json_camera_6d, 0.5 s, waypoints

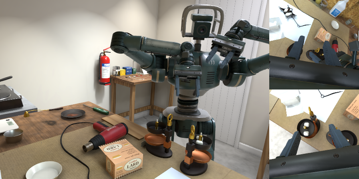R 214 16 800, -8 92 -40, -100 -5 8, 68. L 302 -104 737, -63 69 -35, -75 -43 50, 45. Base. Camera 1394, 5 -97 -25
{"right": {"position": [0.214, 0.016, 0.800], "rotation": [-0.051, -0.400, -0.915, -0.995, -0.053, 0.079], "gripper": 0.068}, "left": {"position": [0.302, -0.104, 0.737], "rotation": [-0.197, -0.579, -0.791, -0.752, -0.428, 0.501], "gripper": 0.045}, "base": [0.000, 0.000, 0.000]}

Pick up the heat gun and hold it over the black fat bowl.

{"right": {"position": [0.102, -0.060, 0.840], "rotation": [0.108, -0.472, -0.875, -0.989, 0.041, -0.145], "gripper": 0.068}, "left": {"position": [0.301, -0.104, 0.737], "rotation": [-0.197, -0.579, -0.791, -0.753, -0.427, 0.500], "gripper": 0.045}, "base": [0.000, 0.000, 0.000]}
